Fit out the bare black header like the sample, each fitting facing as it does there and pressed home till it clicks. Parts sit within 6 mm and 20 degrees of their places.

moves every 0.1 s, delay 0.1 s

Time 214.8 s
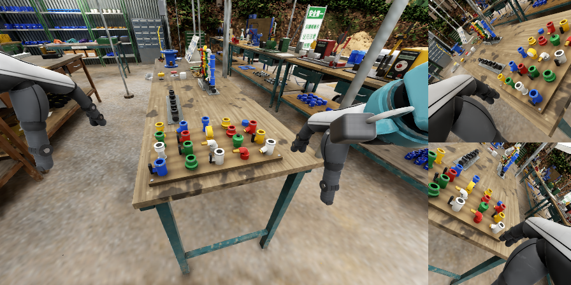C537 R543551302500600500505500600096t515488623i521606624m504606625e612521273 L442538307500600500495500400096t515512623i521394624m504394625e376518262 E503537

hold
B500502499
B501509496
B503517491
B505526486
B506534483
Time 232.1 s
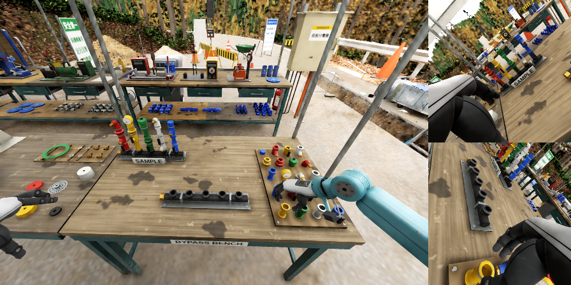C538 R567632333500600501432499573042t515518624i524575625m506575625e618588254 L392597298499597526504526403096t515512623i521394624m504394625e371547193 E492538

hold
hold
R499508500
R499515500
R499517500
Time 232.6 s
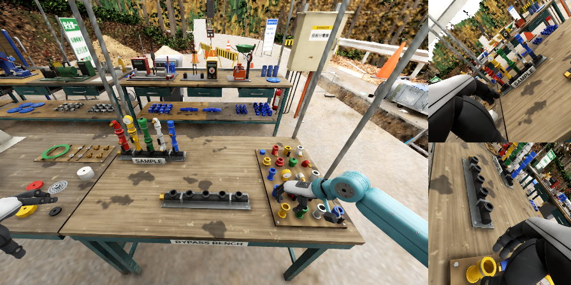C538 R568635333501600500431500573042t515518624i524575625m506575625e618588254 L392597298499597526504526403096t515512623i521394624m504394625e371547193 E492538

R499514500t500502500i500497500m500497500
R500510499t500505500i500495500m500495500
R500507500i500495500m500495500
Rt500504500i500495500m500495500
R500501500t500504500i500495500m500495500
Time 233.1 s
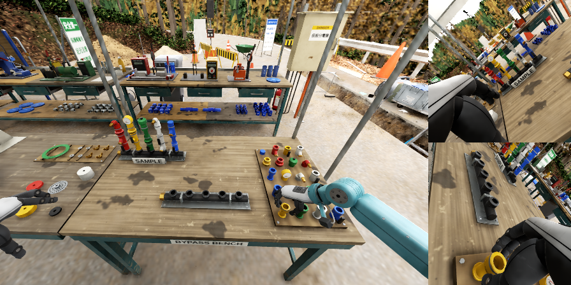C538 R567640333501600500432500573032t515523624i524570625m506570625e617590253 L392597298499597526504526403096t515512623i521394624m504394625e371547193 E492538

Ri500495500m500495500
Rt500501500i500495500m500495500
Rt500502499i500499499m500499499
Rt500508498i499497499m500498498
Rt501514497i499496499m500496498
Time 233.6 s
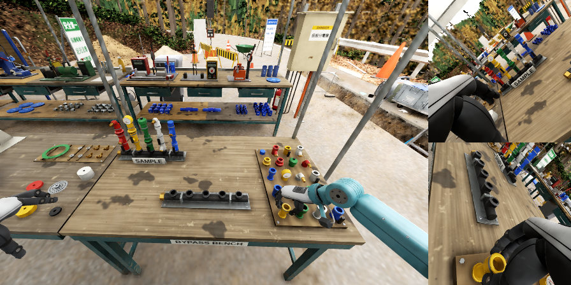C538 R568640333501600500432500573027t515523624i524566625m506566625e617590253 L392597298499597526504526403096t515512623i521394624m504394625e371547193 E492538

Ri499495498m500495498
Ri499494498m500494498
R499492500i499493498m500493498
R498477500t501512497
R488468503
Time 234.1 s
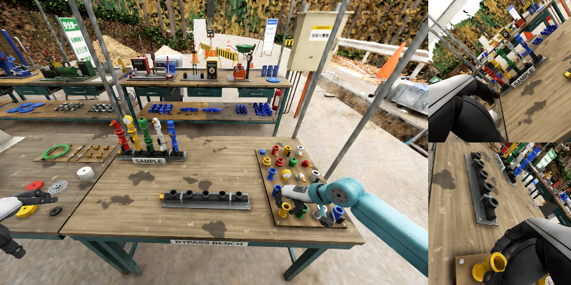C538 R567638333501600500431500573025t515526624i524566625m506566625e617590253 L392597298499597526504526403096t515512623i521394624m504394625e371547193 E492538

R472470506
R458477509
R451483510e471519529
R449488511
R448492510
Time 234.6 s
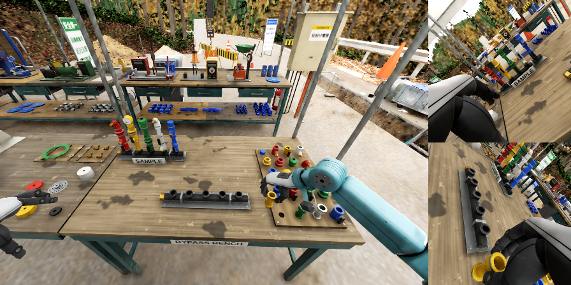C538 R549626337501600500432500573025t515526624i524566625m506566625e611593263 L392597298499597526504526403096t515512623i521394624m504394625e371547193 E492538

R448494510500500501500
R447495510
R447495511
R448496511
R448497510
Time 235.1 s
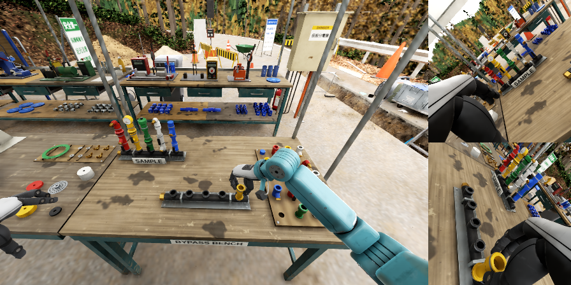C538 R522623343500600500432500573025t515526624i524566625m506566625e590600279 L392597298499597526504526403096t515512623i521394624m504394625e371547193 E492538

R448498510
R448499510
R448499510
R448499510e462488520
R448499511e463484519
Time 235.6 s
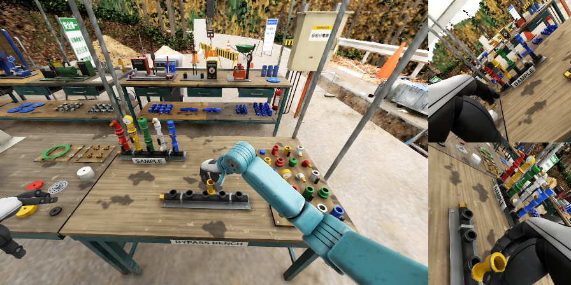C538 R494622348500600500432501573025t515526624i524566625m506566625e567599289 L392597298499597526504526403096t515512623i521394624m504394625e371547193 E492538

R453500510
R460500508
R473501505
R488500503
hold
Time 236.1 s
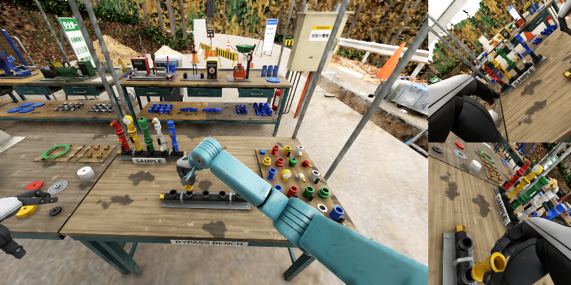C538 R474622352501600500432501573025t515526624i524566625m506566625e549592296 L392598298499597526504526403096t515512623i521394624m504394625e371547193 E492538

R500500500
hold
hold
R500506500
R499512501
R499514500
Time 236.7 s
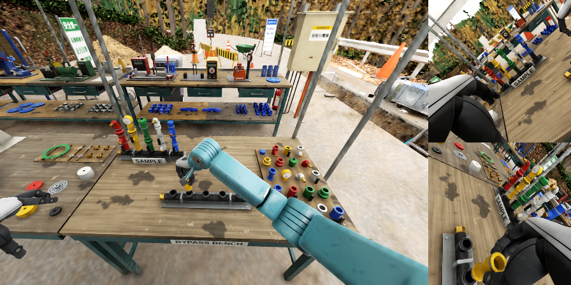C538 R474623352500600500432500573025t515526624i524566625m506566625e549593296 L392598298499597526504526403096t515512623i521394624m504394625e371547193 E492538

R500512500
R501510500
R501508500
R500505500
hold
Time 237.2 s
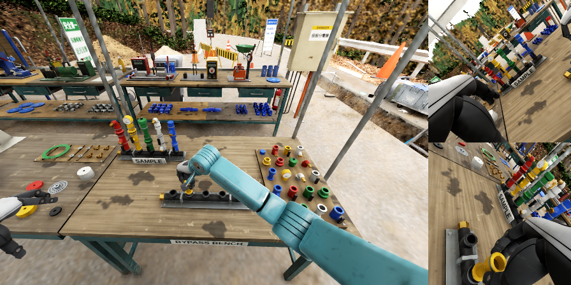C538 R473629352500600500432500573025t515526624i524566625m506566625e548594294 L392598298499597526504526403096t515512623i521394624m504394625e371547193 E492538

hold
hold
R500503500t500506499i500497500m500497499
R500505500t501500500i500499500m500499500
R500504500t500499500i500501500m500501500
Rt500499500i500502500m500502500
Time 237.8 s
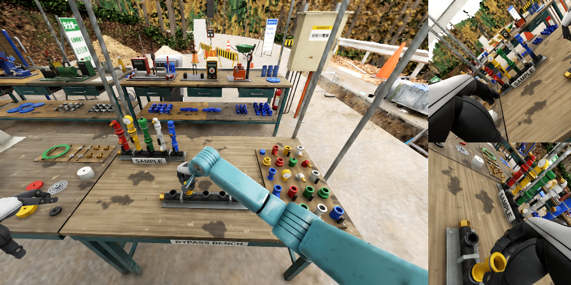C538 R473630352500600500432500573026t516525624i524566626m506566625e548595294 L392598298499597526504526403096t515512623i521394624m504394625e371547193 E492538

R500499500t500498500i500503500m500503500
R500496500t500498500i500503500m500503500
R500487500t500497500i500504500m500504500
R501480498m500504500
R508484491i500503500
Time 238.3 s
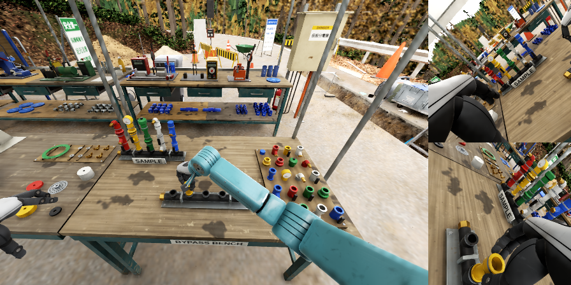C538 R473629352500600500432500573033t516522624i524570625m506570625e548594294 L392598298499597526504526403096t515512623i521394624m504394625e371547193 E492538

R514495485
R512506488
R506512495
R502513499
R503516499
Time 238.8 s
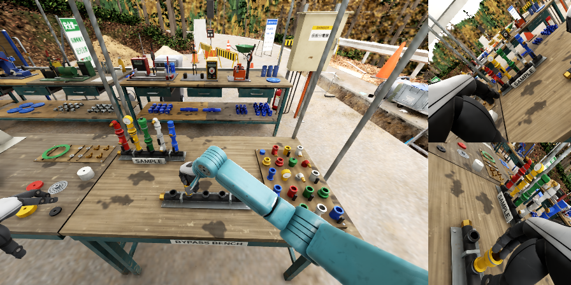C538 R477626348499600501432499573037t516521624i524573625m506573625e553597292 L392597298499597526504526403096t515512623i521394624m504394625e371547194 E492538

R504518499
R505520498
R505520498i500502501m500502501
hold
Rm500502502 L500500502
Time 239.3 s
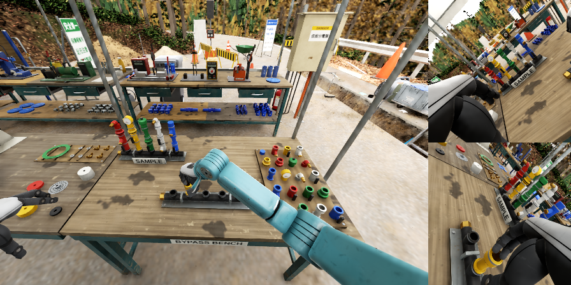C538 R477626348496600503431495573037t516521624i524572625m506572624e554598292 L392598298499597526504526403096t515512623i521394624m504394625e371547194 E492538

hold
Rm500503502
R503513499i500503501
R501501500
R509492501i500502501
R525485503i500501501
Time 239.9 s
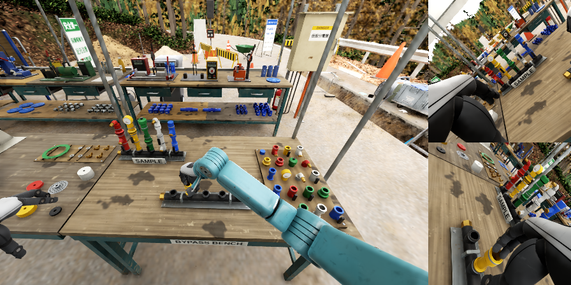C538 R478626348499600501431498573039t516521624i524575626m506574626e554597292 L392597298499597526504526403096t515512623i521394624m504394625e371547194 E492538

R541485503i500499500m500499500
R551492502
R556498503t500498500i500500499m500500499
R558500504m500501499
R558501504i500501500
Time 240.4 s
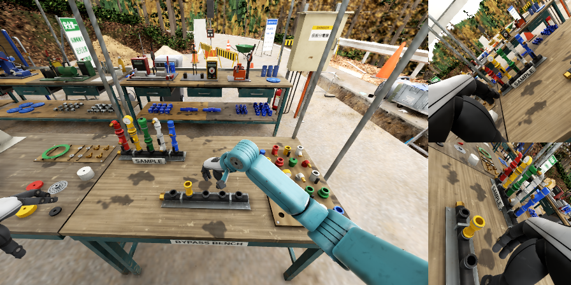C538 R502621349500600500432500573040t516520624i524574625m506574626e570598291 L392597298499597526504526403096t515512623i521394624m504394625e371547193 E492538

R557502504
R557503504
R557503504
R558503503
R558504503
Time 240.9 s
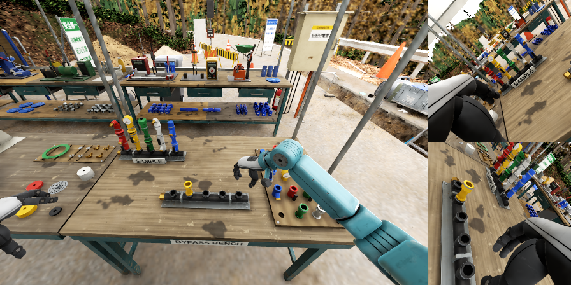C538 R532622351500600500431500573041t515519624i524575626m506575625e592595283 L392597298499597526504526403096t515512623i521394624m504394625e371547193 E492538

R557505504
R557506504
R557506503
R558506503
R557507503
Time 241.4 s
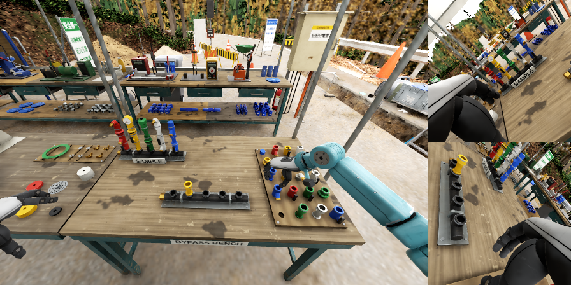C538 R563624353500600500431500573041t515519624i524575626m506575625e609588274 L392597298499597526504526403096t515512623i521394624m504394625e371547193 E492538

R557507504
R557508504
R557510503
R551512503
R542514502
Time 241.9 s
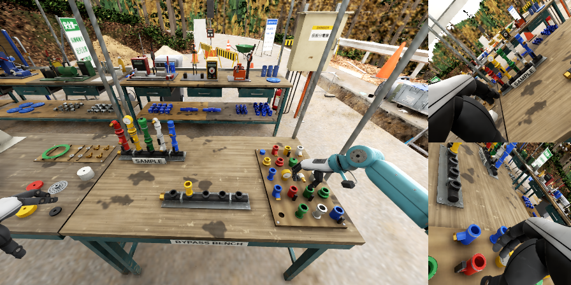C538 R593629355500600500432499573041t515519624i524575626m506575625e617582268 L392597298499597526504526403096t515512623i521394624m504394625e371547193 E492538

R528512502
R513506501
hold
hold
R499511500
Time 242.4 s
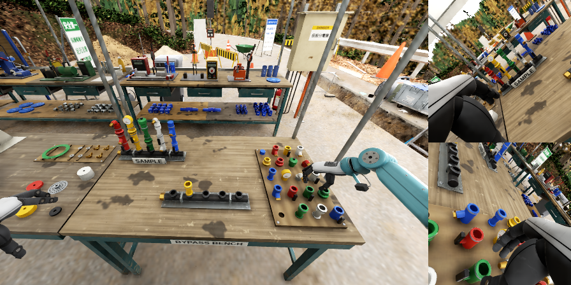C538 R603633355500600500431500573041t515519624i524575626m506575625e617581269 L392597298499597526504526403096t515512623i521394624m504394625e371547193 E492538

R499521500
R499523500
R499519500t500503500i500497500m500497500
R499514500t500505500i500495500m500495500
R500510500i500494500m500495500
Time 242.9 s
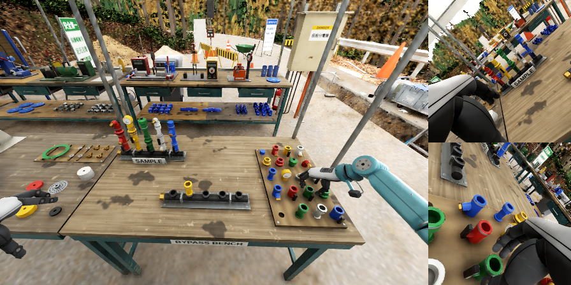C538 R602642355500600500432500573039t516520624i524574626m506574625e615585270 L392597298499597526504526403096t515512623i521394624m504394625e371547193 E492538

R500505500t500504500i500494500m500495500
Rt500504500i500494500m500495500
Ri500494500m500495500
Rt499499500i500499500m500495500
Rt500503499i500498499m500499499
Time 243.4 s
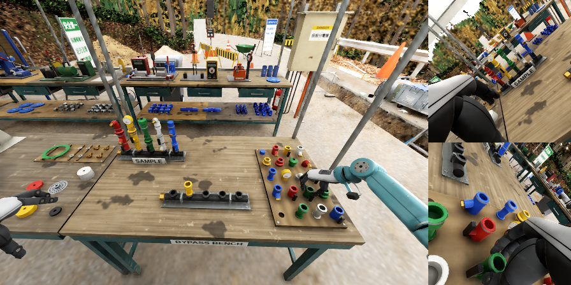C538 R602643355500600500432500573027t516524624i524566626m506567626e614586270 L392597298499597526504526403096t515512623i521394624m504394625e371547193 E492538

Rt500509498i499496499m500498499
Rt501513497i499495498m500497498
Rt501510498i499496499m500497499
Ri499495499m500496499
R500492500
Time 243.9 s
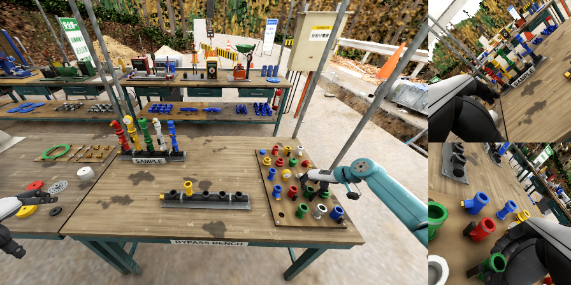C538 R602644355500600500432500573026t515525624i524566625m506567625e614586270 L392597298499597526504526403096t515512623i521394624m504394625e371547193 E492538

R500477500t501510498m500495498
R494463500i499494498
R485455500
R473457499t501511498
R462464499t501513497i499494498m500495498
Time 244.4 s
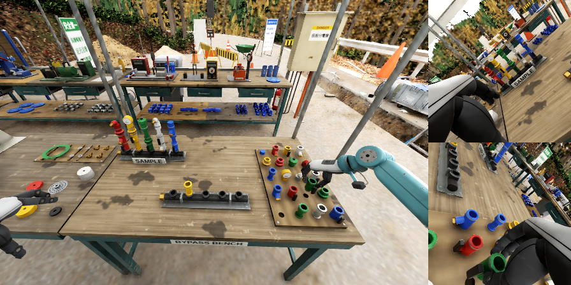C538 R598628355500600500432500573025t515525624i524565625m506566625e618581269 L392597298499597526504526403096t515512623i521394624m504394625e371547193 E492538

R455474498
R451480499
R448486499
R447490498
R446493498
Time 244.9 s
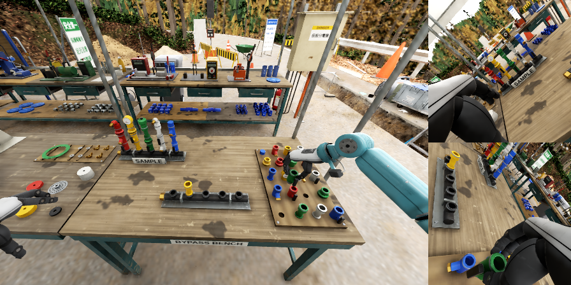C538 R573616354500600500432500573025t515525624i524565625m506566625e616581272 L392597298499597526504526403096t515512623i521394624m504394625e371547193 E492538

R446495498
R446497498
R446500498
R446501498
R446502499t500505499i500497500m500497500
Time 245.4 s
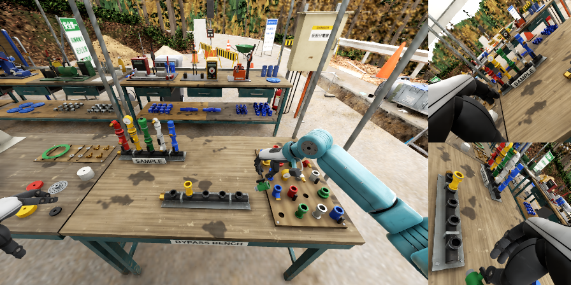C538 R545615353500600500432500573010t516536622i523560623m506562623e605587281 L392597298499597526504526403096t515512623i521394624m504394625e371547193 E492538

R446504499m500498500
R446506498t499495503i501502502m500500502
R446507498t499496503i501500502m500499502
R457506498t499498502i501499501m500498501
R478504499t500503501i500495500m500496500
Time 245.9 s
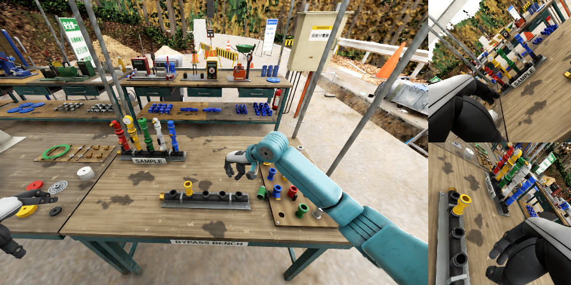C538 R516617352500600500431500573011t515534624i524559625m506560625e586593290 L392597298499597526504526403096t515512623i521394624m504394625e371547193 E492538

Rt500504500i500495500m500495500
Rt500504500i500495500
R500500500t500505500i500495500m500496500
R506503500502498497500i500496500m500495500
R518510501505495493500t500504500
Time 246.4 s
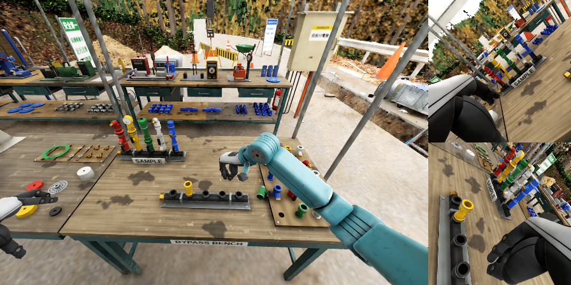C538 R513618352500600500431500573000t515540624i524552626m506554625e582593291 L392597298499597526504526403096t515512623i521394624m504394625e371547193 E492538

R528515501507493490500t500504499i499496499m500498499
R529516501509491488500t501510497i498495498m499496498
R526515501510491487500t501506498i499498499m500500499
R524514500510491486500t500490500i503514502m500513501
R523513500510490486500t500473501i503526501m501524501
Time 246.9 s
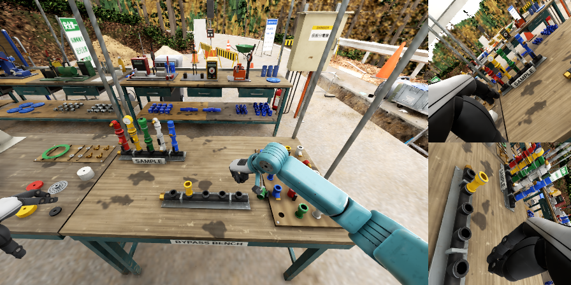C538 R527625354519597517422505563000t515543624i524551626m506552625e591593287 L392597298499597526504526403096t515512623i521394624m504394625e371547193 E492538

R523514500509490486500t500468500i500531500m500527500
R522514500509490486500t500477500i499521499m500520500
R522514500510490486500i498510498
R524515500510491486500i499503499
R527515501510491486500
